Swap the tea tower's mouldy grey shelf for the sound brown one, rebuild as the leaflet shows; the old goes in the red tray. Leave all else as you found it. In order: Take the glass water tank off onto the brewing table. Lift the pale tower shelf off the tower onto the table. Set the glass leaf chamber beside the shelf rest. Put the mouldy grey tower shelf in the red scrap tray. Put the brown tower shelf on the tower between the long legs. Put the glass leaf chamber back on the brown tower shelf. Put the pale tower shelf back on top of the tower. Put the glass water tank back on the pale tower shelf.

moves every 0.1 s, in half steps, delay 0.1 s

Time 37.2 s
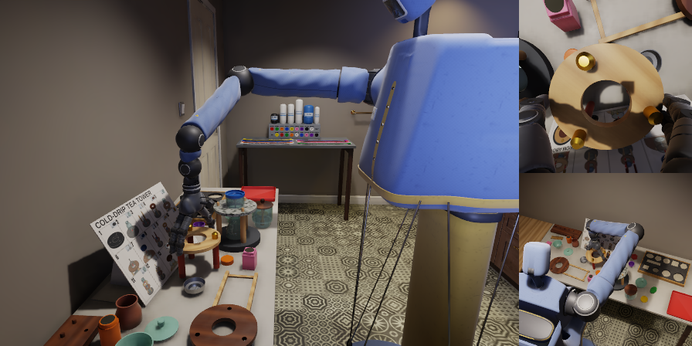C516 R447638506500600501454501411152t500400670i515600671m485600671e487501593

hold
R500496498
hold
Rt500521508m500487505
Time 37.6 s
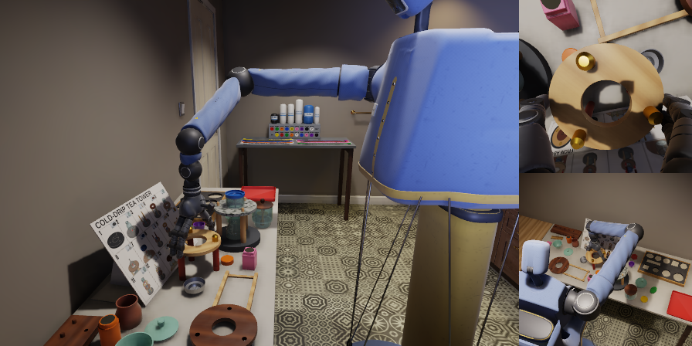C516 R447640506500600500454500411152t500400670i515600671m485600671e487502593

R502496500t500515507i500489505m500491504
Rt500505503i500496502m500497502
Rt500499499i500501499m500501499
Rt500498498i500502498m500502498
Rt500497497i500503497m500503497
